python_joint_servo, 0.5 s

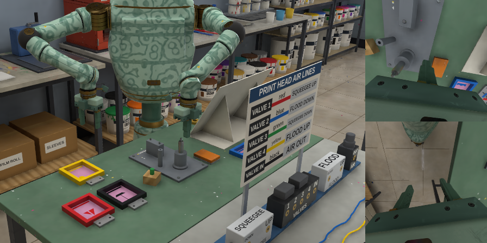R joints 71 63 -102 122 -140 82 -103, 326 -276 94, 1 1 -100, 58 81 1, 68. L joints 94 15 -125 77 119 -66 116, 495 101 112, 0 -1 -100, -64 77 -1, 0. Torso joints 479. Base. Camera 2040 -147 830, -91 14 -39, 13 99 3
right.servo_j([1.242, 1.099, -1.788, 2.129, -2.438, 1.428, -1.793])
right.gripper.move(0.068)
left.servo_j([1.639, 0.254, -2.185, 1.344, 2.075, -1.148, 2.029])
left.gripper.move(0.000)
torso.move(0.479)
base.move(0.000, 0.000, 0.000)

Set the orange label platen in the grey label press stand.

right.servo_j([1.244, 1.100, -1.788, 2.132, -2.437, 1.430, -1.794])
left.servo_j([1.574, 0.344, -2.180, 1.330, 2.016, -1.120, 1.960])
left.gripper.move(0.041)
